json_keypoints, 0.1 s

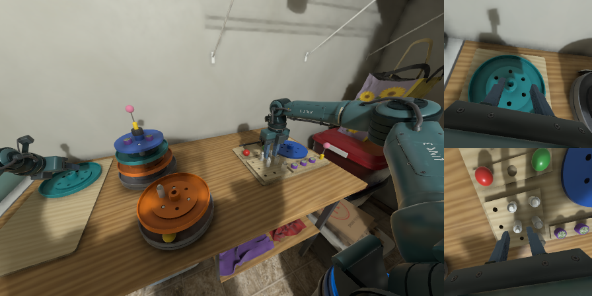R 534 -430 88, 0 1 -100, 0 -100 -1, 36. L 758 372 79, 70 -10 -71, -14 -99 0, 52. Base. Camera 112 -33 462, 78 -31 -54, -37 -93 0
{"right": {"points": [533.8, -430.6, 208.0, 534.3, -402.0, 88.2, 534.2, -457.7, 87.8]}, "left": {"points": [673.8, 384.2, 164.1, 752.6, 336.3, 79.2, 762.9, 407.7, 79.2]}, "base": [0.0, 0.0, 0.000]}

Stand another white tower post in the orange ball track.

{"right": {"points": [534.1, -429.7, 200.0, 534.7, -401.1, 80.2, 534.6, -456.8, 79.8]}, "left": {"points": [673.8, 384.1, 164.0, 752.5, 336.3, 79.1, 762.9, 407.6, 79.1]}}
